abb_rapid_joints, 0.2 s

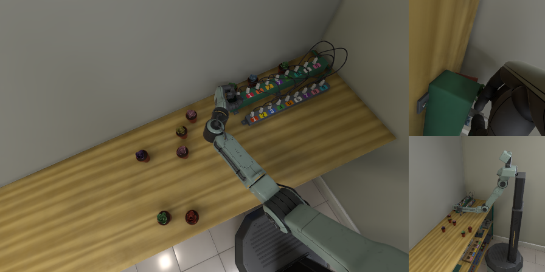R joints -10 25 65 -70 -57 -1, 764 -103 73, 9 -94 -33, 99 11 -2, 0, tips 19 42 129, 24 68 133, 8 54 76, -14 52 68. Torso joints 691. Base. Camera 347 191 840, 38 -8 -92, -45 -88 -11
MoveAbsJ [-9.7,25.2,65.5,-70.3,-56.9,-0.5], vmax, fine, tool0;
g_MoveTo 0.0;
Set_thumb [19.5,41.9,128.8];
Set_index [24.1,67.9,133.2];
Set_middle [8.1,53.8,75.7];
Set_ring [-13.7,51.6,67.8];
Set_torso [690.7];
Set_base [0.0,0.0,0.0];

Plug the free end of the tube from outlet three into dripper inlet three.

MoveAbsJ [-9.6,25.2,65.7,-70.1,-57.0,-0.8], vmax, fine, tool0;
g_MoveTo 0.5;
Set_thumb [19.8,41.5,128.7];
Set_index [24.3,69.2,133.2];
Set_middle [8.1,53.8,75.6];
Set_ring [-13.7,51.6,67.7];
Set_base [0.2,0.0,0.0];
